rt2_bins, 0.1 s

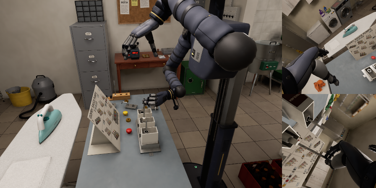R 398 -23 263, 91 -39 -12, 39 92 2, 3, tips 14 37 124, 24 54 125, 7 54 126, -9 40 59, -20 37 57. L 441 218 611, 0 0 -100, -100 0 0, 96, tips 15 12 123, 21 -106 124, 4 -106 125, -13 -107 122, -28 -104 102. Base. Camera 514 927 807, -9 -88 -46, -99 11 -2

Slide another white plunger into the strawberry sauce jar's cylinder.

0 128 128 128 128 128 128 255 128 128 128 128 128 128 128 128 128 128 128 128 128 128 128 128 128 128 128 128 128 0 128 128 128 128 128 128 128 128 128 128 128 128 128 128 128 128 128 128
